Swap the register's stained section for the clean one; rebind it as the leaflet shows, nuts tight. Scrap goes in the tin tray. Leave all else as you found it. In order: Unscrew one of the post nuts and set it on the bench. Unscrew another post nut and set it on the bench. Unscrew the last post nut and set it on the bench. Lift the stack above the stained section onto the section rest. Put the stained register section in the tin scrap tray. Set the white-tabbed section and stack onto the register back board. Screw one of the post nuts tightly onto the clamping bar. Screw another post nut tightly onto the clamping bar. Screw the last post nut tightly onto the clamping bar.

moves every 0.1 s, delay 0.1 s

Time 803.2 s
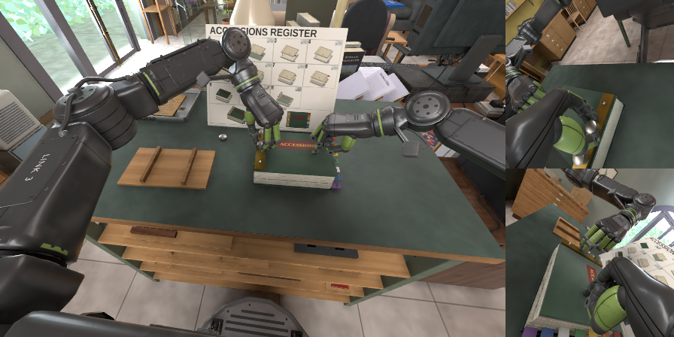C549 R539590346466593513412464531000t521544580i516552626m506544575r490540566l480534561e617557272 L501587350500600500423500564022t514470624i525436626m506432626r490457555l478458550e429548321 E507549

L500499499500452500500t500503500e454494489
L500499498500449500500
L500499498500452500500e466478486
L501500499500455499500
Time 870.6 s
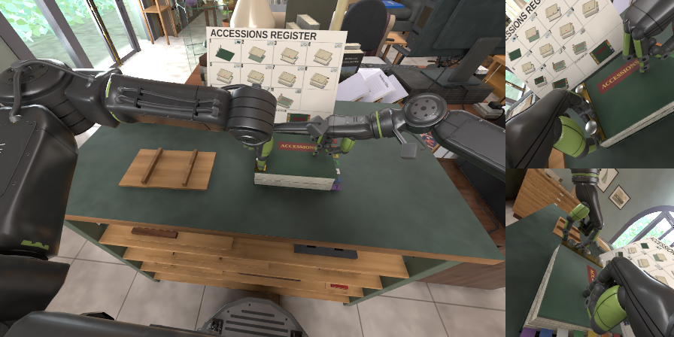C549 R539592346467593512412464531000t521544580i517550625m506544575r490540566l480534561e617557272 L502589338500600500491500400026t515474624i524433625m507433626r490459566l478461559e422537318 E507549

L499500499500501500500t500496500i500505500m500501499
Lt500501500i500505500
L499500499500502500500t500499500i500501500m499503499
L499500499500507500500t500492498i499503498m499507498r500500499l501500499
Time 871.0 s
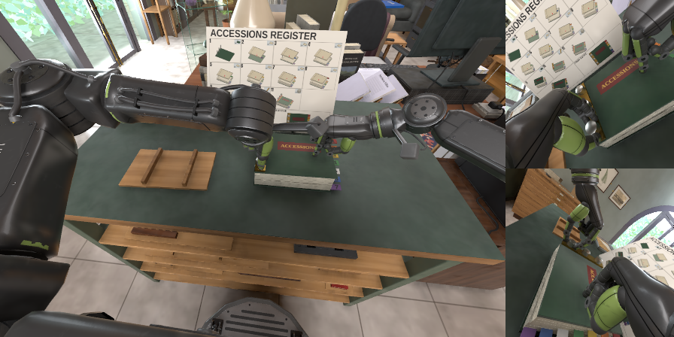C549 R539592346467593512412464531000t521544580i517551625m506544575r490540566l480534561e617557272 L502589338500600500490500401020t515472625i524439626m507435626r490459566l478461559e422537318 E507549

L499500499500515500500t501485496i498506498m499510497r500500497l501500497
L499500499500530500500t501481494i498509497m500511496e473504492
L498500499499544500500t501483494m500510496r500500497l501500497
L498499498499547500500t500482494i499509497r500500497l501499497
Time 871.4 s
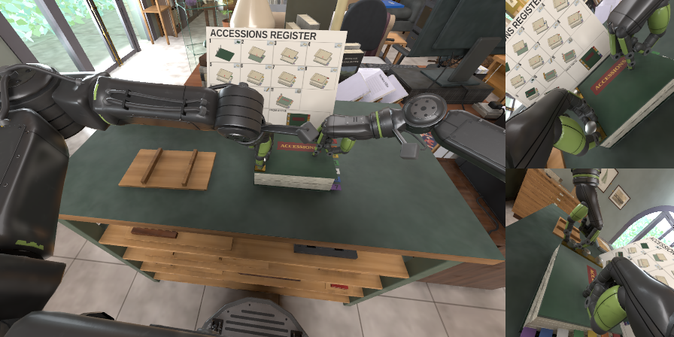C549 R539592346466593512412464531000t521544580i517551625m506544575r490540566l480534561e617557272 L502589338500600500465500406016t516470624i523439625m506438625r490459564l479461557e415538316 E507549

L498499498500545499500e475504489
L498499499500544499500t499483495r500500497l500500498
L498499499500542499500l500500498
L498499500499541499500r500499497l500500498
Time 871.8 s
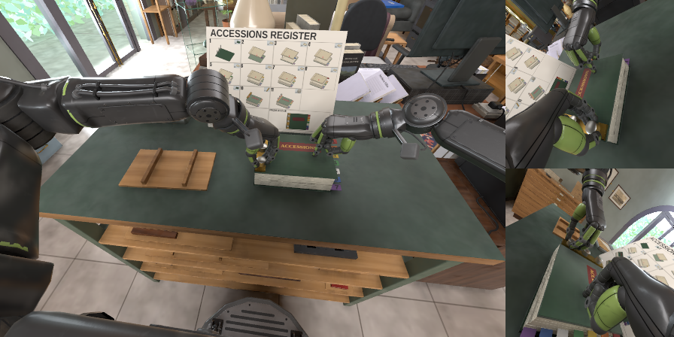C549 R539592346467593512412464531000t521544580i517551625m506544575r490540566l480534561e617557272 L501589338499600501410500456016t517469624i524439625m506437625r490460560l479460554e404543312 E507549

L498498500499542500500e510528507
L498498500500544500500
L498498501500547500500t498483494r500499498l500499499
L498498501500547500500
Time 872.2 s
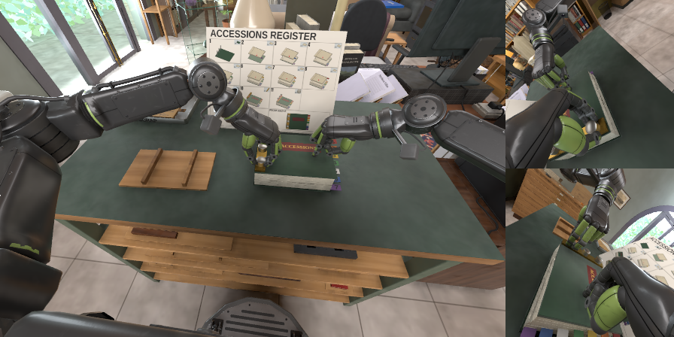C549 R539592346467593512412464531000t521544580i517551625m506544575r490540566l480534561e617557272 L501589338500600500400500510016t517469624i524439625m506437625r490459558l479460552e408551314 E507549

L499498501499532500500
L499498500499512500500
Lr499499499l500499500
hold
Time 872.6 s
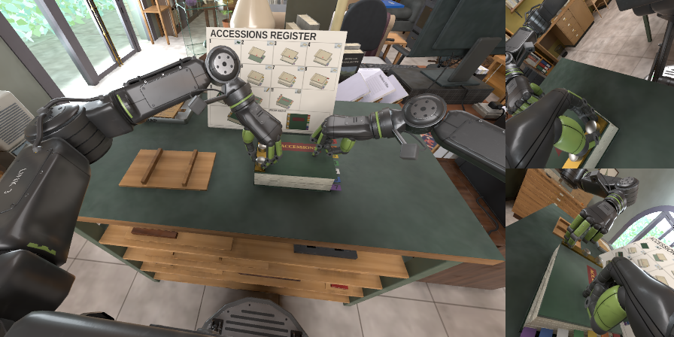C549 R539592346467593512412464531000t521544580i517551625m506544575r490540566l480534561e617557272 L501589338501600499415501553016t516469624i524439625m506437626r490458556l479459551e418554318 E507549

L499499500500500500500
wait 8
Lt499492497i499505498m500505498
L499498500501498501500t500499500i500501500m500501500
L499498500501492501500t500502500i500498500m500498500
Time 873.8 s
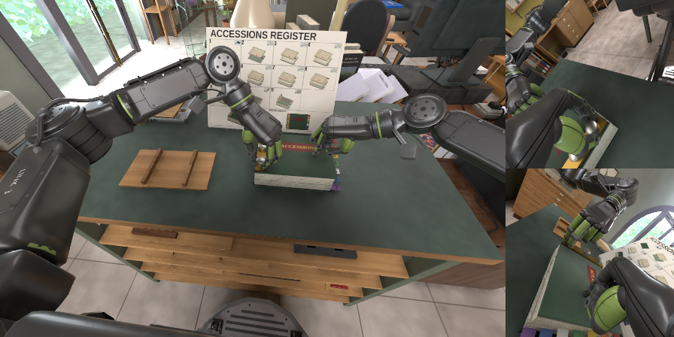C549 R539592346467593512412464531000t521544580i517551625m506544575r490540566l480534561e617557272 L501589338500600500415500552017t515470624i524439625m506436626r490457556l478458551e418554318 E507549

L499498500500484500500t500504500i500496500m500496500
L499499500500470500500t500505500i500493500m500496500r500501502l500501501
L500499499500457500500t500503500i499494500m500497499r501503503l500501503
L500499498500454500500m500499499r500502506e475485489
